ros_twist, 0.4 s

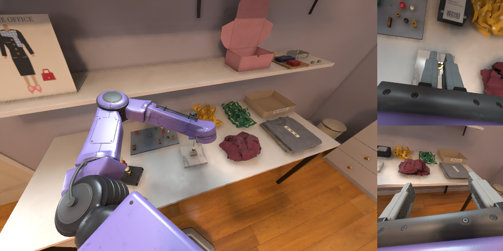R 317 -460 1159, 84 53 -12, 53 -76 38, 94. L 511 275 1030, 43 49 -75, 75 -66 0, 13. Head 34 45. Camera 117 46 1544, 59 40 -71, 56 -83 0

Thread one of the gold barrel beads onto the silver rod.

right_twist: {linear: {x: 0.000, y: 0.000, z: 0.000}, angular: {x: 0.00, y: 0.00, z: 0.00}}
right_gripper: {position: 0.094}
left_twist: {linear: {x: -0.001, y: 0.000, z: -0.160}, angular: {x: 0.00, y: 0.00, z: 0.00}}
left_gripper: {position: 0.000}
head: {pan: 0.00, tilt: 0.00}
